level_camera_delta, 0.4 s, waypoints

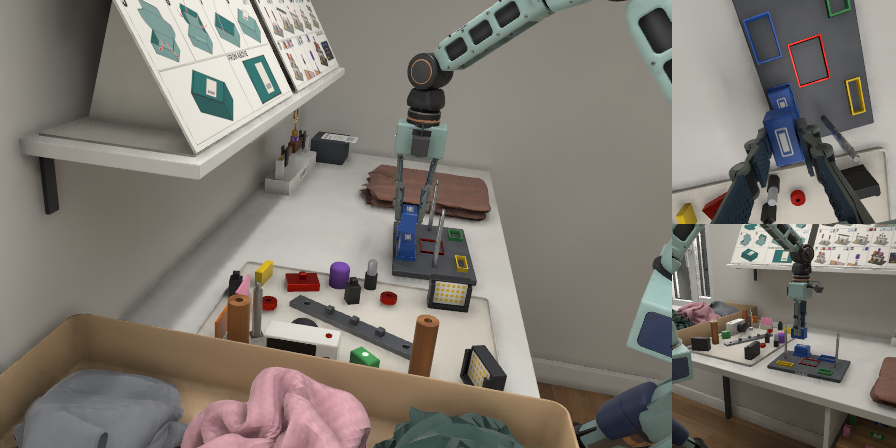R 188 409 1086, 0 100 -1, 99 0 -14, 31. Base. Camera 530, 3 38 92, 100 -9 0

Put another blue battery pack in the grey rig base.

R512523591500497500489 B500500500
